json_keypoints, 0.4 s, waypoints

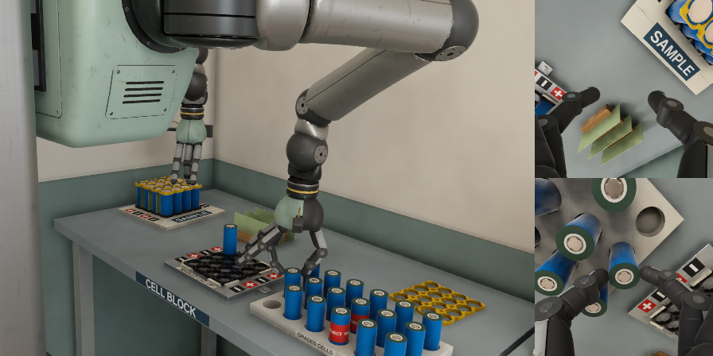R 421 -104 80, -3 3 -100, -64 76 4, 30, tips 0 -24 145, 23 103 129, 0 23 147, -23 102 129. L 548 346 156, 0 0 -100, 78 62 0, 47, tips 0 34 145, 23 -100 132, 0 -32 147, -23 -100 132. Base. Camera -371 -715 511, 73 64 -25, 67 -74 5
{"right": {"points": [424.6, -108.2, 200.3, 437.3, -123.4, 79.4, 405.3, -85.4, 81.4], "thumb": [0.0, -24.1, 144.9], "index": [23.0, 102.5, 129.3], "middle": [0.0, 23.4, 146.7], "ring": [-23.0, 102.5, 128.9]}, "left": {"points": [547.6, 346.3, 276.0, 574.4, 367.4, 156.1, 521.7, 325.3, 155.9], "thumb": [0.0, 33.5, 144.9], "index": [23.0, -99.8, 131.7], "middle": [0.0, -31.6, 146.8], "ring": [-23.0, -99.7, 131.7]}, "base": [0.0, 0.0, 0.000]}

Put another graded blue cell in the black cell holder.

{"right": {"points": [424.4, -107.9, 202.2, 431.0, -116.0, 81.7, 411.6, -92.7, 82.9], "thumb": [0.0, 2.2, 133.7], "index": [23.0, 93.4, 136.7], "middle": [0.0, -14.4, 127.5], "ring": [-23.0, 94.3, 136.0]}, "left": {"points": [547.7, 346.5, 275.9, 574.1, 367.2, 156.0, 522.2, 326.0, 155.8], "thumb": [0.0, 33.7, 144.6], "index": [23.0, -102.0, 129.6], "middle": [0.0, -31.1, 147.0], "ring": [-23.0, -102.0, 129.6]}, "base": [-0.4, -0.1, 0.000]}
